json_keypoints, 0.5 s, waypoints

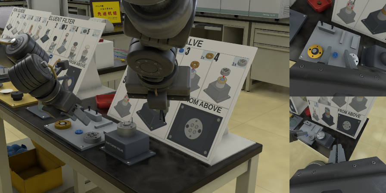R 587 -214 178, 47 53 -71, 76 -65 0, 3. L 536 105 52, 64 20 -74, 30 -96 0, 41. Base. Camera 194 -764 423, 51 80 -32, 84 -54 0
{"right": {"points": [531.3, -277.8, 262.4, 578.4, -206.1, 177.6, 596.0, -221.2, 177.7]}, "left": {"points": [459.2, 81.7, 141.0, 545.0, 76.4, 51.9, 527.1, 134.3, 51.8]}, "base": [0.0, 0.0, 0.000]}

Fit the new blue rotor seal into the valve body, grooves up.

{"right": {"points": [531.4, -277.7, 262.3, 579.7, -207.0, 177.6, 594.9, -220.1, 177.7]}, "left": {"points": [455.5, 82.1, 113.0, 539.6, 83.2, 23.9, 524.3, 130.4, 23.8]}, "base": [0.1, 0.0, 0.000]}
